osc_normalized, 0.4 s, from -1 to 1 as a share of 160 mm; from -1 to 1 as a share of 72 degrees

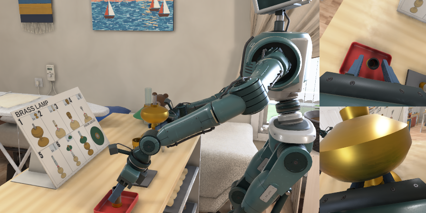R 556 9 58, 45 87 -17, 89 -46 0, 38. L 492 593 47, 54 7 -84, 14 -99 0, 50. Base. Camera 117 1373 566, 28 -92 -27, -96 -29 0

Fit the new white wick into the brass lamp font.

[0.000, 0.000, 0.000, 0.000, 0.000, 0.000, 0.48, -0.120, -0.018, 0.186, 0.000, 0.000, 0.000, 0.10, 0.000, 0.000, 0.000]
